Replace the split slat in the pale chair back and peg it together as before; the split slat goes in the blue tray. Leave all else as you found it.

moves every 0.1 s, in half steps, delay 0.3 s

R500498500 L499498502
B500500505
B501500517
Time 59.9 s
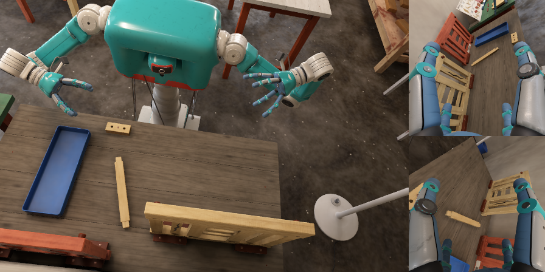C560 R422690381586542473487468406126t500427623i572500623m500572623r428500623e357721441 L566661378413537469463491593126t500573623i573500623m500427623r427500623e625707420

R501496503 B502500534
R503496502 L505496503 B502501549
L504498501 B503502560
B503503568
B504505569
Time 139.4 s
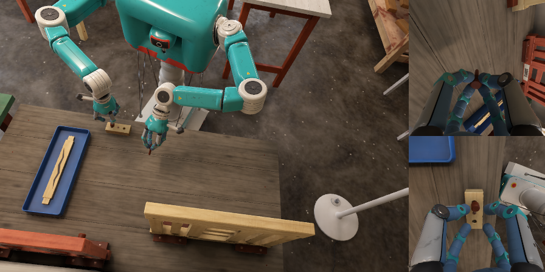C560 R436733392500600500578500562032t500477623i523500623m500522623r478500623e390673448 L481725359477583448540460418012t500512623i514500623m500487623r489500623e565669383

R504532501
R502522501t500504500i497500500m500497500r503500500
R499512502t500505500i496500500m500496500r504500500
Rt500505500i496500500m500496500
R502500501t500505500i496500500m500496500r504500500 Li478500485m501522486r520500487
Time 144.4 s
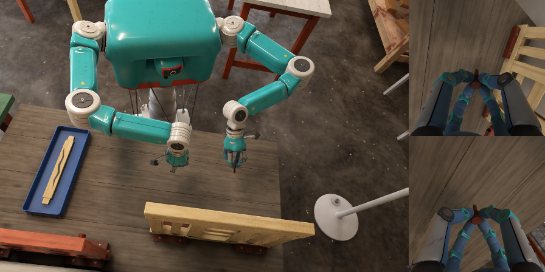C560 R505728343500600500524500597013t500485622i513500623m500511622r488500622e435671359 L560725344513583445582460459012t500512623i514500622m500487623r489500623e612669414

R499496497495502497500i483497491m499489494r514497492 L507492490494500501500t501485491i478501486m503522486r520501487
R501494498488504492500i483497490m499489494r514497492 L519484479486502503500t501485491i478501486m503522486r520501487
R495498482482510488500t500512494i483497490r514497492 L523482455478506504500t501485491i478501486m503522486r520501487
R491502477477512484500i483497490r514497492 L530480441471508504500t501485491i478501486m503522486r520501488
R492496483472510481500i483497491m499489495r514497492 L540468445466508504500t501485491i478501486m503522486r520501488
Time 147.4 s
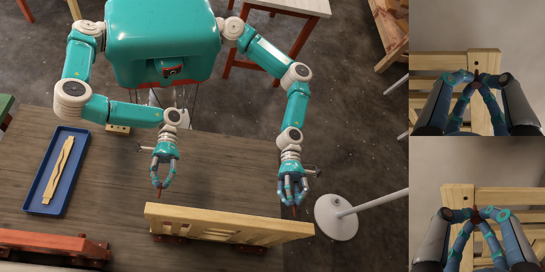C560 R493684309491504401570571496013t500485622i513500623m500511622r488500622e430660360 L593683297489500401570429492012t500512623i514500622m500487623r489500623e617682420

R499496502i483496491m499491496r514496492 Lt501485491i477501485m504522486r519501488
Ri483496491m499491496r514496492 Lt501485491i477501485m504522486r519501488
Ri483496491m499491496r514496492 Lt501485491i477501485m504522486r519501488
Rt500512493i483496490m499490495r514496492 Lt501485491i477501485m504522486r519501488
R500496500501500498500i483496490m499491495r514496492 L501496498t501485491i477501485m504522486r519501488
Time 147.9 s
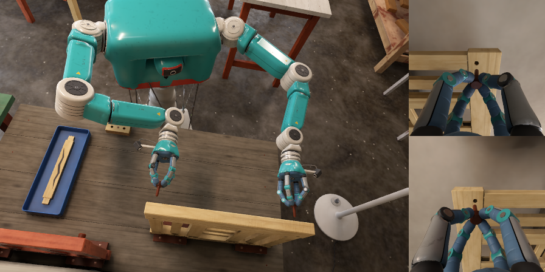C560 R493682309489500401570571492013t500485622i513500623m500512622r488500622e431659360 L593683297489500401570429492012t500512623i514500622m500487623r489500623e617682420

R499494494506498499500i483496490m499491495r514496492 L505496489503502499500t501485491i477501485m504522486r519501488
R499494487510496499500i483496490m499491495r514496491 L506498484504504501500t501485491i477501485m504522486r519501488
R498492484510496499500i483496491m499491496r514496492 L503496485503502499500t501485491i477501485m504522486r519501488
R498492484510496499500i483496491m499491496r514496492 L501496488t501485491i477501485m504522486r519501488
R498492482508498498500i483496490m499491495r514496492 Lt501485491i477501485m504522486r519501488
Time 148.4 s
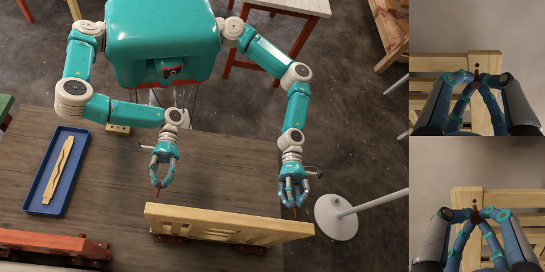C560 R493682307490504401571571496013t500485622i513500623m500512622r488500622e429659360 L593683295487502401570429490012t500512623i514500622m500487623r489500623e616680419

R498494484i483496490m499491495r514496492 Lt501485491i477501485m504522486r519501488
Ri483496490m499491495r514496492 Lt501485491i477501485m504522486r519501488
R499498502500498500500i483496490m499491495r514496492 Lt501485491i477501485m504522486r519501488
Ri483496490m499491495r514495492 Lt501485491i477501485m504522486r519501488
Ri483496490m499491496r514495492 Lt501485491i477501485m504522486r519501488
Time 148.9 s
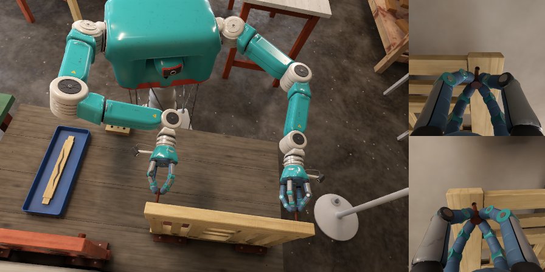C560 R493682303492510401571570501013t500485622i513500623m500512622r488500622e428658360 L594683293487502401570429489012t500512623i514500622m500487623r489500623e615680417

R499496497i483496490m499491496r514495492 L500496500t501485491i477501485m504522486r519501488
R500496493i483496490m499491496r514495492 L497496493t501485491i477501485m504522486r519501488
R499496487i483496490m499491495r514495492 L494496487t501485491i477501485m504522486r519501488
R497498483i483496490m499491495r514495492 L497496483t501485491i477501485m504522486r519501488
R497498479i483496490m499491495r514495492 L497496479t501485491i477501485m504522486r519501488
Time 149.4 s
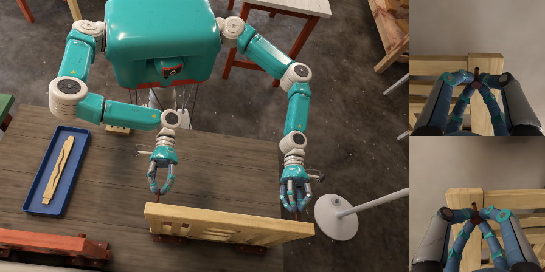C560 R493682302493510401571570502013t500485622i513500623m500512622r488500622e427658360 L594683293487502401570429489012t500512623i514500622m500487623r489500623e614679417

R497496476i483496490m499491496r514495492 L497496476t501485491i477501485m504522486r519501488
R498496474i483496490m499491496r514495492 L496496473t501485491i477501485m504522486r519501488
R496496473i483496490m499491496r514495492 L498496474t501485491i477501485m504522486r518501488
R495496475i483496490m498491496r514495492 L496496473t501485491i477501485m504522486r518501488
R494496477i483496490m498491496r514495492 L497496476t501485491i477501486m504522487r518501489
